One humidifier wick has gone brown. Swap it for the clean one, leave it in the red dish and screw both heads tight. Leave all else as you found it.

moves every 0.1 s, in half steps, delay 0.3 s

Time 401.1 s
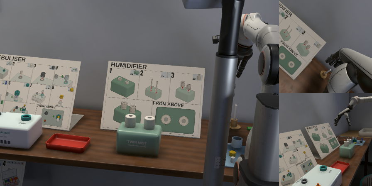C518 R594610635499600500500500600136t521485675i530648677m506649678r482650673l460647646e593554499

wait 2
Ri501500500m501500500r500485502l500497502
Ri503500500m502500500r501441491l502469509
Ri503500500m503500500r502417458l509424494
Rr503431425l510415454
Rr502470436l506447436
Rl501486452
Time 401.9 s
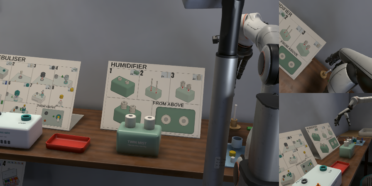C518 R594610635499600500500500600136t521485675i532648677m507649678r483606670l462625654e593554499

R500500500r501500492l500500482
Ri501498501r501500497l501502492
R496500498500502500500t500506501i501491501m500494500
R486500495500504500500t500511502i500486501m500488500
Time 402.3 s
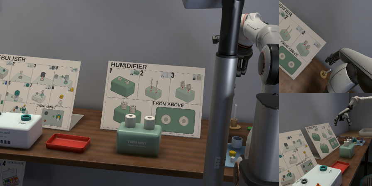C518 R594609635500600500500500600136t521484675i533648677m509649678r485557596l469554591e593554499

R467504489500508500500t500512501i500488500m500488500
R449508485500512500500t500512500i500490499m500488500
R430512479500516500500t500510500i500489500m500488500
R415512476500520500500t500511500i500488500m500488500
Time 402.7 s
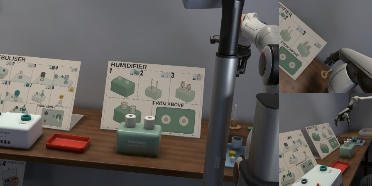C518 R591610635500600500502500600124t521493677i533636678m509640678r486557594l470556585e594554499

R408514476500522500500t500511500i500487500m500488500
R405516475500524500500t500510500i500488500m500488500
R404516474498524501500t500510500i500488500m500488500
R404516474500522503500t500510500i500488500m500488500
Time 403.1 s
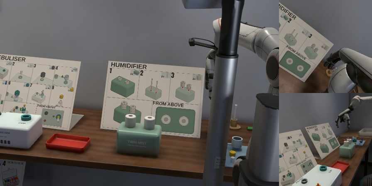C518 R575613630500600500516500599095t522507677i534621678m509625678r486557594l470556585e598555496

R404516474500522503500t500510500i500495500m500488500
R407518474498522501500t500510500i500495500m500495500
R408518476497522502500t500503500i500499500m501500500
R407518474497522502500t500508499i500492499m500495499r500500498l500500498
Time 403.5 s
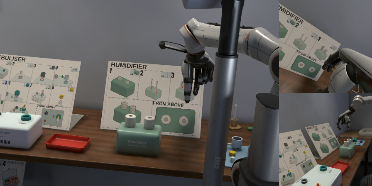C518 R554616624500600501534499594066t521520677i534606678m509609678r486557594l470556585e602554501

R407516474497524502500t500501500i500499500m500497500r499500500l500500499
R404518474497524502500t500505500i500498500m500498500
R405518475497522502500t501516497i499494499m500493498r500501497l501500498
R407518474496522501500t500501500i500501500m500501500r500500501l501500501
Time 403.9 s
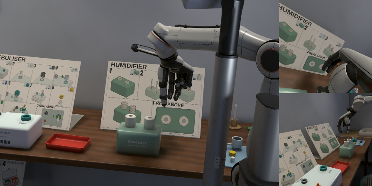C518 R533620618501600502550498587052t522529676i534600678m509603678r486557593l470556584e597553513

R416516477496522501500m500502500r500500501
R429516480497518502500
R449512485497512502500
R467508489497508502500i500501500
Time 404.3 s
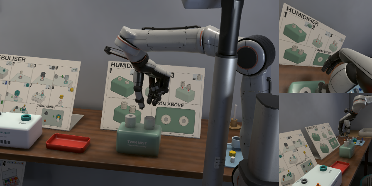C518 R512623612501600501565498576043t522536676i533599678m509600677r486557593l470556584e582554524

R484504495
R496500498m500500501
R500498500498500501500
hold
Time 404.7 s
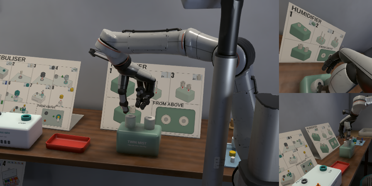C518 R502625609501600501572499570051t521530677i534602678m509603677r486557594l470556585e571557530

hold
R502502496
R501504494
R500510493501496502500
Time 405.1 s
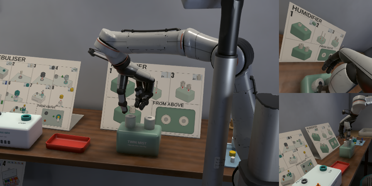C518 R501625609500600500572500570052t521530677i534603678m509603678r486557594l470556585e570557530

R500516493
R500522493500496500500
R498526491500496500500
R500526493500496500500
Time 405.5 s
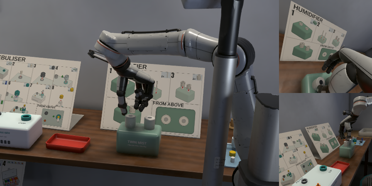C518 R501627608500600500570500571052t521530677i534603678m509603678r486557594l470556585e571557529

R500522497t500501500m500499500
R502516499t500505500i500496500m500494500
R502508499
R502504499t500504500i500496500
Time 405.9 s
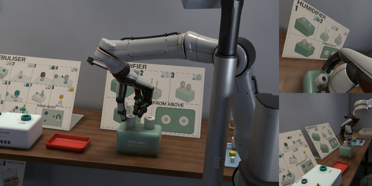C518 R501633607500600500569500573052t521530677i534603678m509603678r486557594l470556585e571557529

Rt500503499i500499500m500498499r500500499l500500499
Rt500509498i500497499m500496498r500500496l500500497
Rt501515497i499494499m500493498l501500496
Rt502526493i499489497m499489496r500500496l501501496
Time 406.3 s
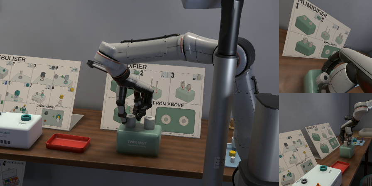C518 R500635607500600500569500573042t522534677i534598678m509597678r486557594l470556585e571557529

Rt503535488i498486496m499487495r500500496l501501496
Rt503534488m499487495r500500496
Rt503536488i499487497m500484494r500501496l501501497
Rr500501496l500501497
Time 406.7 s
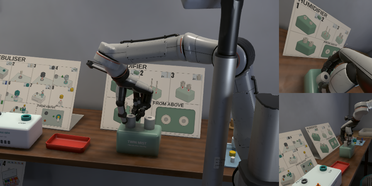C518 R500636606500600500569500573031t522539676i533591676m509592676r486557589l470556580e571557529

Rr500501496l500501497
Rr500501496l500501497
Rt502536487i498488496l500501497
R505498504500494500500r499502498
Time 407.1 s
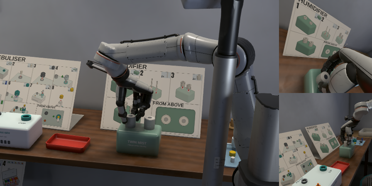C518 R500635606500600500569500573030t523540676i533590677m509592676r486558584l470558576e571557529

R504498502500468500500
R502496503500438500500
R501498502500418500500r500502499l500501499
R501498502501406502500
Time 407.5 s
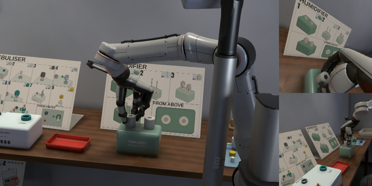C518 R500636607500600500565500576030t523540676i533590676m509591676r486559581l469559573e571557529

R500498500501406502500
R500498500501412502500t498536487
R502498499502420503500
R502498499501432504500
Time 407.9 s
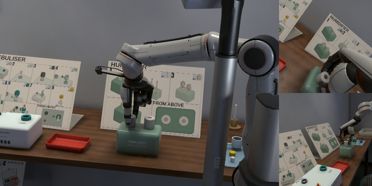C518 R500635606501600499508501600030t525540676i533591676m509591676r486561580l469560572e586553521

R502500499500444503500
R502500499500452503500
R502500499500456503500
R502500499500456503500
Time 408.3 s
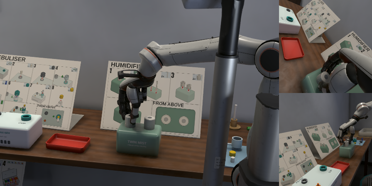C518 R500635606501600499453501588030t522540676i533590676m509592676r486561580l469560572e596553514

R502500499500458503500
R502500499498458501500
R502500499498456501500
R502502499498452501500
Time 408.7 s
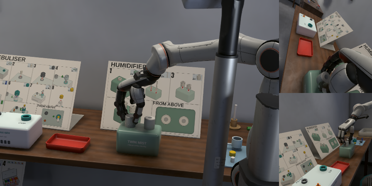C518 R500635606501600500426501567030t521540676i533590676m509592676r486561580l469560572e597553513

R500500497498448501500
R500502497497444502500
R500502497496438501500
R500502497497432500500
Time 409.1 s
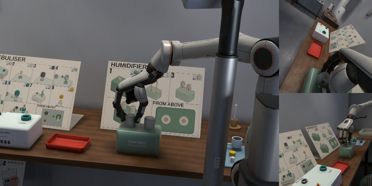C518 R500635606501600501407500537030t521540676i533590676m509592676r486561580l469560572e594553516

R502502496497426500500
R502502496496420498500
R501502494496418498500
R501502494496418498500t504536488
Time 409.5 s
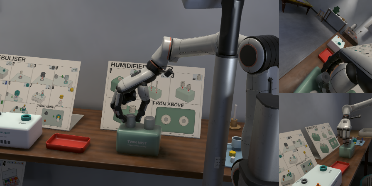C518 R500635606499600502401500489030t521540676i533590676m509592676r486561580l469560572e588553526

R501502494495424496500
R502502496495440496500t503529491i498491498m499487496
R501502494495462496500t501511497i499497499m500495498
R501502494498482497500t499500500i500501500m500501500
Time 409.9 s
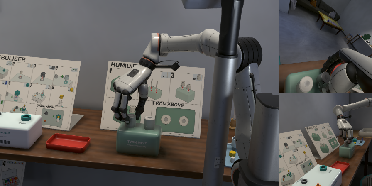C518 R500635606498600502426500433030t521540676i533590676m509592676r486561580l469560572e578558542

R501502494498492497500t499500500
R501502494498496497500t500500499i501502500m500503500
Rt500500499i500503500m500503500
R502498496500504500500t500499499i500504500m500504500
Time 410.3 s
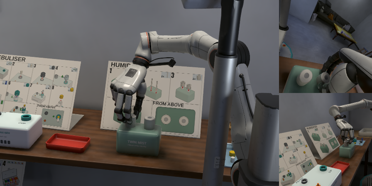C518 R500635606499600501445500417033t521537676i533590676m509593676r486561580l469560572e572562550

R503488500500512500500i500502500m500502500
R502478503500518500500
R502480503500534500500
R503490500500552500500
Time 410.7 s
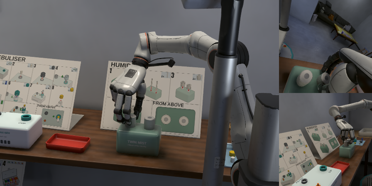C518 R500635605500600500444500417040t520534676i533594676m509596676r486561580l469560572e572563550

R502494499501570502500t500499501i500502501m500501501r500497504l501498505
R500496497503582500500t501499501i500504501m500502501r500496506l500499505
R502494496504586502500i500504501m500502501r500498509l500498506
R503494498505584504500i500503501r500499505
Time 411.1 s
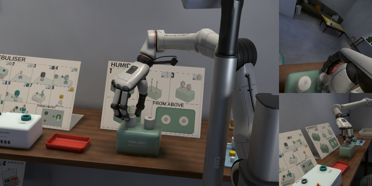C518 R500632606501600499421500439040t520534675i533594676m509597676r486561580l469560572e576560545

R503494498505576504500r500500503l502497505
R502496499504570502500m500501500r500500503l502498504
R502496499504564502500r500500503l501498504
R502496499504558502500r500500503l500500503
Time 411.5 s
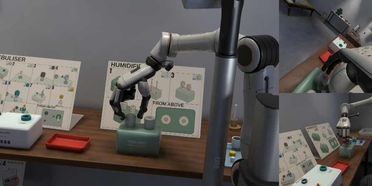C518 R500632606501600499400501497044t521533676i533599678m509599677r486557589l469557579e586554528

R502498499506554501500r500500503
R502498499504550499500
R502498499503548500500
R502498499503546500500
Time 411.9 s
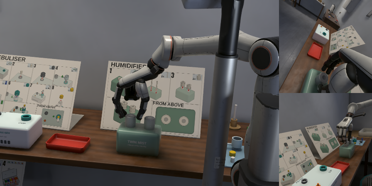C518 R500632606500600498410501544045t521533676i533599678m509600678r486557592l470555584e593553517

R502500499503546500500
R500498500503548500500
R500498500503550498500
R500500500503554498500
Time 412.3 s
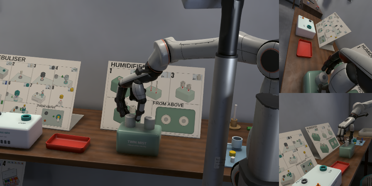C518 R500632606500600499433501574045t521533676i533599678m509600678r486557594l470555585e597553512

R500500500502562499500
R501500502502572499500
R501502502500582497500
R501502502500590497500
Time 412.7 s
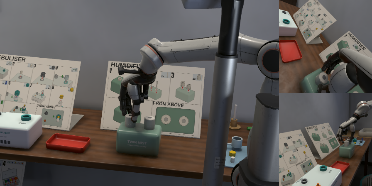C518 R500632606499600499467500595045t521533676i533599678m509600678r486557594l470555585e598553513

R501502502500592497500t500504500i500496500m500496500
R500504500500586497500i500495500
R502508499499568496500t500504500i500495500m500496500
R502510499498540497500t500499500i500495500m500496500
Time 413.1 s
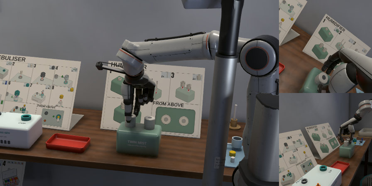C518 R501632606498600500530501595045t521534676i533599678m509600678r486557594l470555585e587553520

R503510500498520497500i500495500m500496500
Ri500498500m500496500
Ri500501500m500496500
R502500499500500500500m500496500
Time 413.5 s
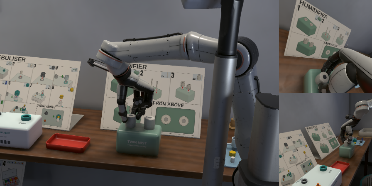C518 R500634606499600500568501574036t521536676i533593678m509594678r486557594l470555585e573556528

Rt500503500i500498500m500499500
Rt501516497i499491498m500494498r500500497l501501497
R500498497500488500500t501518496i499490497m500493497r500500496l501501496
R502498499500460500500t502520495i499490497m500491496r500500496
R502498499500434500500t502523493i498488496m500489495r500500496l501501496
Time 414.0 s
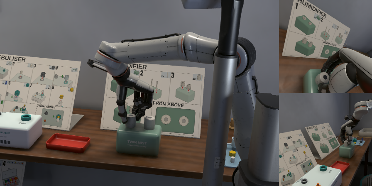C518 R501635606500600500569500573034t521536676i534591678m509590678r486557594l470555585e571557529

R502496499500416500500t502527492i498486496m499487495r500500496
R500498497500408503500t503532490i497484495m499485494r500500496l500501497
R500498497500410503500t503535488i497481494m499483493r500501496l500500497
R502498496500412503500r500501496l500501497
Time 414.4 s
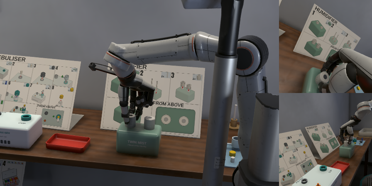C518 R501635606501600499539500592030t522539676i534590678m509590677r486557588l470557579e578555525

R502498496501424504500r499501496l500501497
R502498496501436504500r499501497l500501497
R503498498500446503500
R503500498500450503500m500482492r500502498l500501498
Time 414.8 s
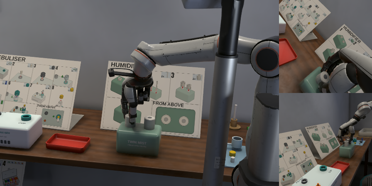C518 R500635606502600499473501596029t521540676i534590678m508590677r486558583l470558575e594553516

R502500496500454503500
R502500496498458501500
R502500496498458501500
R502500496498458501500
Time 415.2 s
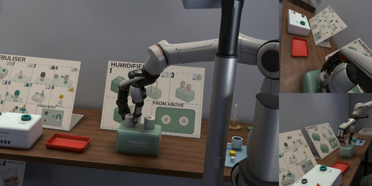C518 R500634606501600500436500577029t521540676i534590678m509590677r486560580l469559572e597553513

R504500495498456501500
R504500495497452502500
R502500496496446501500
R502500496497442500500
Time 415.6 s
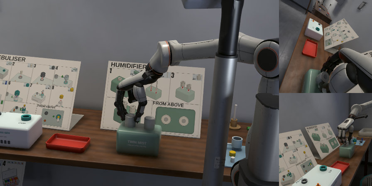C518 R500634606501600501415500552029t521540676i534590678m509590677r486560580l469559572e596553514

R504500495497438500500
R504500495497432500500
R505500496496426498500
R505500496496420498500
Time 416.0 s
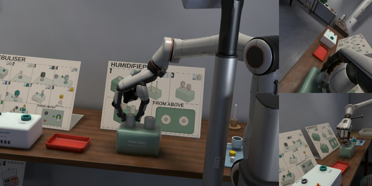C518 R500634606500600502401500512029t520540676i534590678m509590677r486560580l469559572e591553520

R505500496496416498500
R505500496496420498500t506535488r499501499
R503500498495428496500
R503500498496444495500t504525493i498487496m499487495r500501500
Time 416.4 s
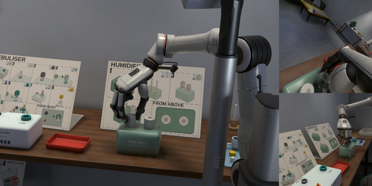C518 R500634606499600502410500456029t520540676i534590678m509590677r486560580l469559572e583556535

R503500498498468497500t501507498i499496499m500496499r501500500
R505500496498488497500t499500500i500501500m500501500
R503502498498494497500t499499500m501502500r500499500
R503500498499496498500t501499500i500502500m500502500
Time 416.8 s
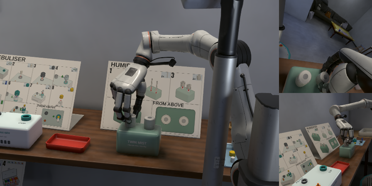C518 R500634606498600501442500418030t521539676i534590678m508590677r486561580l469560572e573562549

R503500498499500498500t501499500i500503500m500502500
R503498498499506498500t501495500i500507500m500507500r500499502l500499502
R502488499500512500500t502495500i500507500m500508500r500498506l500498505
R502480499502520499500t502497500m500506500r500499505l501497508
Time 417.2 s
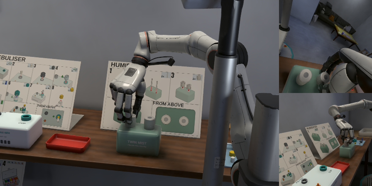C518 R500634606499600500446499416035t519536676i534592678m509593678r486560580l469560572e571563551

R503484498502538499500t501500500m500501500r500499509l501499505
R502492499501556502500t500502500
R502494499502572503500r500499506l500500502
R502494499502584503500l500500502
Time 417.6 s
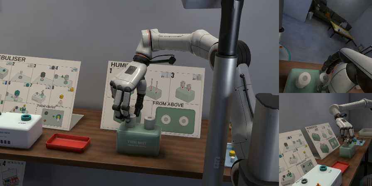C518 R500632606501600500436500423047t521532676i534599678m509600678r486558585l469557578e573562549

R503494498502586503500r499500502l500500502
R503494498504582502500l500500502
R502494499504576502500r500500501
R502496499505568504500l501500502
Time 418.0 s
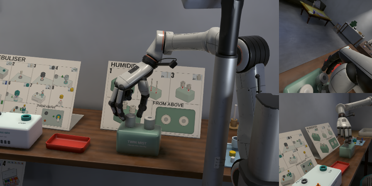C518 R500631606501600498405501470045t521533676i534599678m509599678r486557592l469557581e582556537

R502496499505562504500l501499501
R502496499504556502500l501499501
R502498499504554499500l500499501
R500498497504550499500
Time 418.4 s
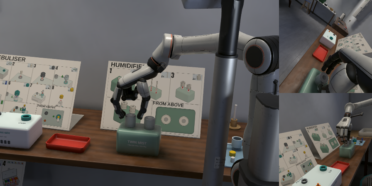C518 R500631606500600498403501526045t521533676i534599678m509599678r486557594l469557583e591553521

R499498498503548500500
R500498500503546500500
R500498500503546500500
R502496499503546500500l501500500
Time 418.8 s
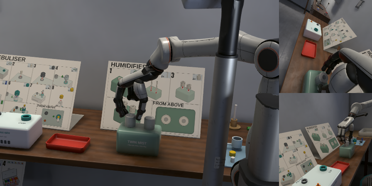C518 R500631606500600499421501562045t521533676i534599678m509599678r486557594l469556584e596553513

R502498499502550499500
R500500500503556498500
R498502501502566496500
R501500502502576499500
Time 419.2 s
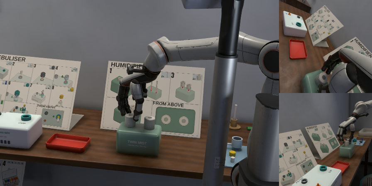C518 R500631606499600499449500586045t521533676i534599678m509599678r486557594l470556584e598553512

R501502502502584499500
R501502502500592497500
R500504500499592496500t500504500i500495500m500496500
R500506500499580496500
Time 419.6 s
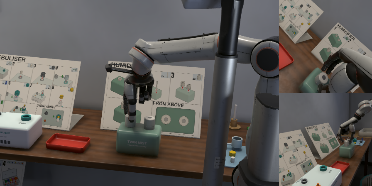C518 R501632606498600500500500600045t521533676i534599678m509599678r486557594l470556584e594553516

R500508500499560498500t500504500i500495500m500496500
R502510499499536498500t500499500i500495500m500496500
R503510500498516497500t500498500i500495500m500496500
Ri500495500m500496500
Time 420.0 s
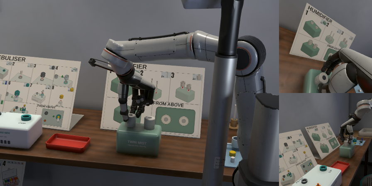C518 R500633606499600501560500580038t521536676i534595678m509596678r486557594l470556584e577555525

Ri500501500m500496500
Rm500496500
Rt501508499i499495499m500498499
R500498497500484500500t502520496i498488497m500492497r500500496l500501497
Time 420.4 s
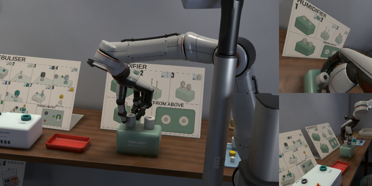C518 R501634606500600500569500572036t521534676i534591678m509591678r486557594l470556584e571557529

R500498497500454500500m500492496l501500496
R502498499500430500500t501520495i499488497m500490496r500500496l501501496
R502498499500414500500t501523493i498486496m499489495r500500496l501501496
R500498497500406503500t502529491i498484495m499486494r500500496
R502498496500410503500t502533489i497482494m499485493r500501496l500501497
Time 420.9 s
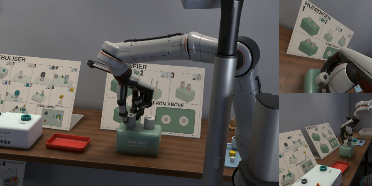C518 R500634606500600500556500583031t522538676i534590678m509590678r486557591l470556582e575555526

R502498496502416503500t502536488i497480493m500483493r499501496l500501497
R502498496501426504500t502535488r499501496l500501497
R504498495500438503500r499501496l500501497
R505498496500446503500l500501497
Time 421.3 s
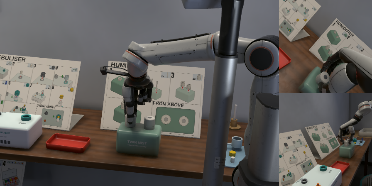C518 R500634606502600499493501600030t522539676i534589678m508590677r486557586l470557577e591553518

R503498498500452503500r500502498
R503498498500456503500
R504500495500458503500
R504500495498458501500r499502499
